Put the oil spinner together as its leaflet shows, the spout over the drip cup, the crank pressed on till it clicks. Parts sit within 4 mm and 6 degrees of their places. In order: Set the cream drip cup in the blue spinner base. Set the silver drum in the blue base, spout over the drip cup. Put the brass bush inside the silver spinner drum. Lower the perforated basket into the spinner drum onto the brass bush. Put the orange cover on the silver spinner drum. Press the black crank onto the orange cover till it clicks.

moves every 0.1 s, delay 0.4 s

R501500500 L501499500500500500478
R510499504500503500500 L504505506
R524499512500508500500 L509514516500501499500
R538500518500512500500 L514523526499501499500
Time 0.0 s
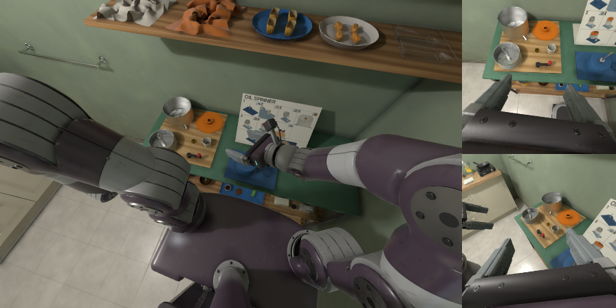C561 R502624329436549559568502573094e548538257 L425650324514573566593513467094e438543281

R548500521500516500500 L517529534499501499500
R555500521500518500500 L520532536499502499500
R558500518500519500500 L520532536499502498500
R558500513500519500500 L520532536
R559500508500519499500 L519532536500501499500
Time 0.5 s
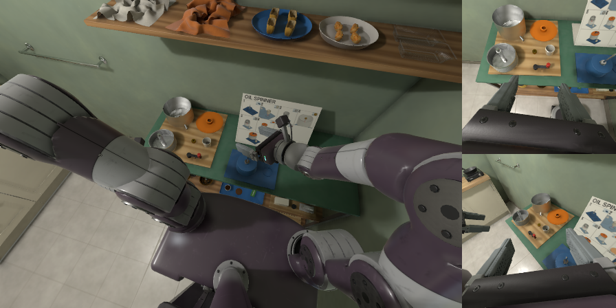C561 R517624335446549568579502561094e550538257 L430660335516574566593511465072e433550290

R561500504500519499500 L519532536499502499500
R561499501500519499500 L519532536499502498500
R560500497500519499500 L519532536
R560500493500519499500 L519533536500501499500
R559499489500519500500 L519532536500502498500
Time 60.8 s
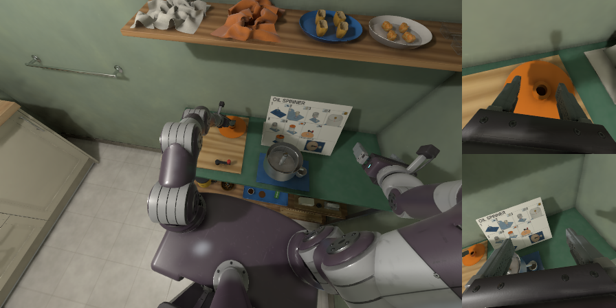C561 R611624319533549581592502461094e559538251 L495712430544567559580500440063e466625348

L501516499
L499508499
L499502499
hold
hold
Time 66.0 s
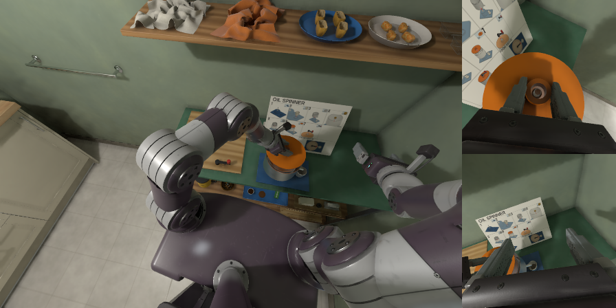C561 R611624319533549581592502461094e559538252 L563675352573568510514499401043e494580316

L503518499
L500515499
L499510499
L498505499
L498502498
hold
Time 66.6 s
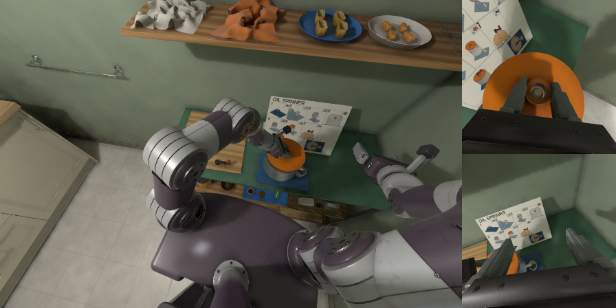C561 R611624319533549581592502461094e559538252 L565682352573568510514499401043e497586318

hold
hold
L499505499
L499510499
L499510500
L498506500
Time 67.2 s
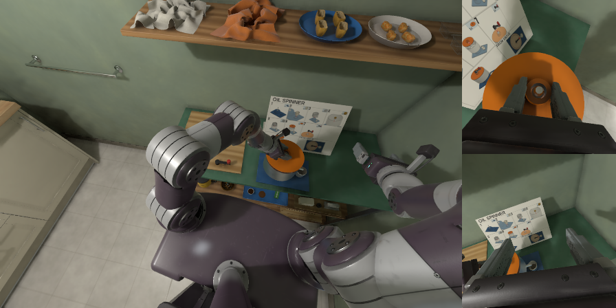C561 R611624319533549581592502461094e559538252 L565684352573568510514499401043e497588318

L499502499
hold
hold
hold
L498500499500499501521
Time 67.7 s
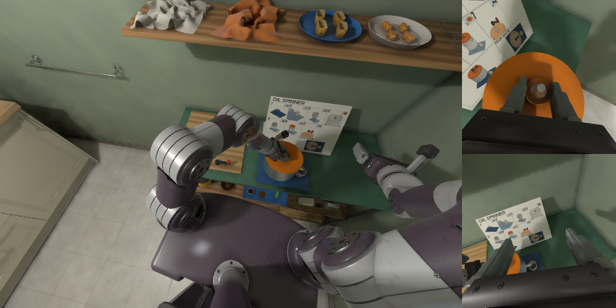C561 R611624319533549581592502461094e559538252 L565688352573567510514499401043e497592319

hold
L499500499
hold
hold
hold
L499486500
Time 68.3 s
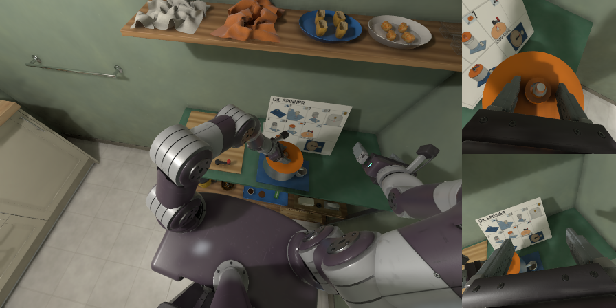C561 R611624319533549581592502461094e559538252 L565688352573568511515500401064e498592319

L499474500
L495473500
L488480501500501500500
L474491503
L460502505499502502480
L452511506499502503500
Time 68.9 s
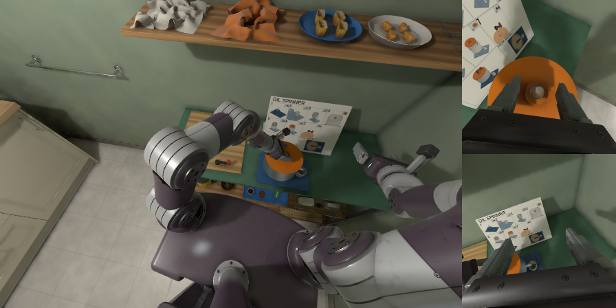C561 R611624319533549581592502461094e559538252 L564681352573568511515500401064e496585317

L449516506500502503500
L449518506500502503500
L450519505500502503500
L450521505500502503500
L450522505500502504500
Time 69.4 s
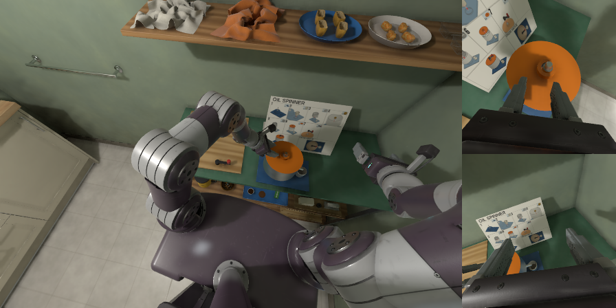C561 R611624319533549581592502461094e559538252 L544683354571570509512500401044e486582321

L450522505500503504500
L450522505500502503500
L450522505500502503500
L450522506500502504500
L451522505500502504500
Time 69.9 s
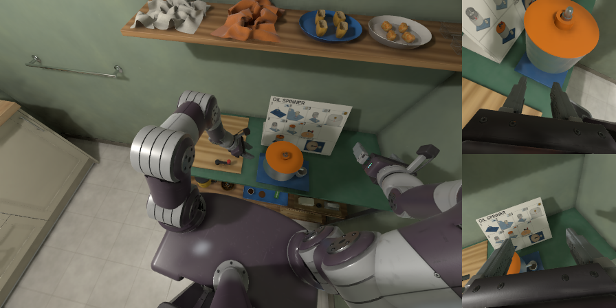C561 R611624319533549581592502461094e559538252 L517694358567574505508500400044e472588329

L452522505500502504500
L452523505500502504500
L453522505500502504500
L463516504
L474510503500501503500
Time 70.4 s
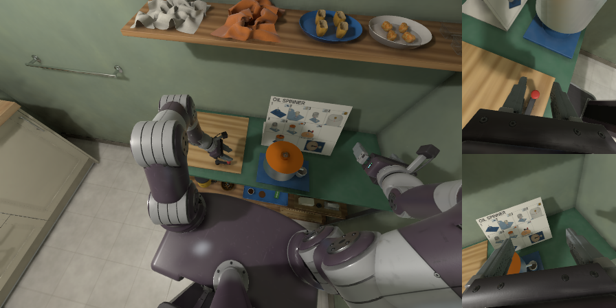C561 R611624319533549581592502461094e559538252 L491706361563578503504500400044e455597336

L486505501
hold
hold
hold
hold
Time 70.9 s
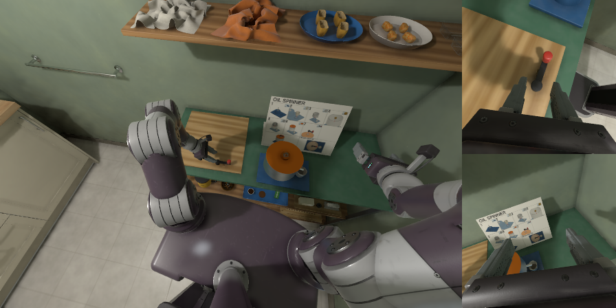C561 R611624319533549581592502461094e560538252 L474714363560580501502500400044e445604338

hold
L500500500
hold
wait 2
L506509498
L512519498
